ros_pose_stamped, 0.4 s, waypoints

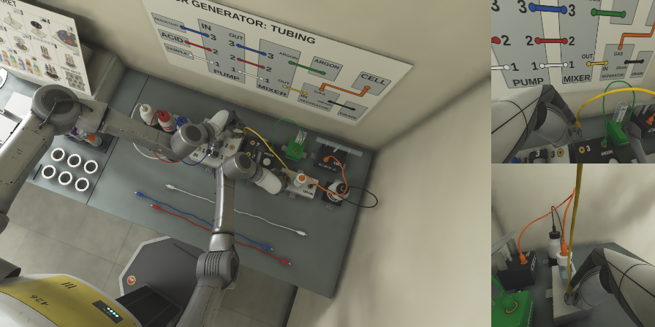R 686 -237 72, 52 -25 -82, -35 -93 6, 0, tips 16 38 134, 17 61 136, 7 48 68, -11 47 60. L 719 -29 209, 19 -55 -82, -96 -26 -5, 0, tips 17 -39 134, 17 -62 137, 7 -48 68, -11 -47 60. Base. Camera 415 -222 1231, 20 12 -97, 51 -86 0
right_pose: {position: {x: 0.6856, y: -0.2367, z: 0.0722}, orientation: {x: 0.939, y: -0.162, z: 0.291, w: 0.082}}
right_gripper: {position: 0.0005}
right_thumb: {thumb_x: 0.0165, thumb_y: 0.0380, thumb_z: 0.1344}
right_index: {index_x: 0.0172, index_y: 0.0610, index_z: 0.1361}
right_middle: {middle_x: 0.0072, middle_y: 0.0483, middle_z: 0.0677}
right_ring: {ring_x: -0.0108, ring_y: 0.0468, ring_z: 0.0601}
left_pose: {position: {x: 0.7187, y: -0.0290, z: 0.2089}, orientation: {x: 0.752, y: -0.585, z: 0.255, w: 0.164}}
left_gripper: {position: 0.0000}
left_thumb: {thumb_x: 0.0166, thumb_y: -0.0389, thumb_z: 0.1343}
left_index: {index_x: 0.0169, index_y: -0.0618, index_z: 0.1369}
left_middle: {middle_x: 0.0071, middle_y: -0.0483, middle_z: 0.0679}
left_ring: {ring_x: -0.0108, ring_y: -0.0467, ring_z: 0.0601}
base: {forward: 0.0000, left: 0.0000, turn_left: 0.000}

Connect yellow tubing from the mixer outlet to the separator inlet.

right_pose: {position: {x: 0.6856, y: -0.2367, z: 0.0662}, orientation: {x: 0.940, y: -0.165, z: 0.288, w: 0.079}}
right_gripper: {position: 0.0000}
right_thumb: {thumb_x: 0.0206, thumb_y: 0.0495, thumb_z: 0.1310}
right_index: {index_x: 0.0193, index_y: 0.0484, index_z: 0.1318}
right_middle: {middle_x: 0.0072, middle_y: 0.0479, middle_z: 0.0681}
right_ring: {ring_x: -0.0107, ring_y: 0.0462, ring_z: 0.0602}
left_pose: {position: {x: 0.7188, y: -0.0288, z: 0.2088}, orientation: {x: 0.752, y: -0.584, z: 0.256, w: 0.164}}
left_thumb: {thumb_x: 0.0207, thumb_y: -0.0513, thumb_z: 0.1303}
left_index: {index_x: 0.0190, index_y: -0.0477, index_z: 0.1324}
left_middle: {middle_x: 0.0070, middle_y: -0.0478, middle_z: 0.0682}
left_ring: {ring_x: -0.0108, ring_y: -0.0468, ring_z: 0.0602}
base: {forward: 0.0000, left: 0.0003, turn_left: 0.001}
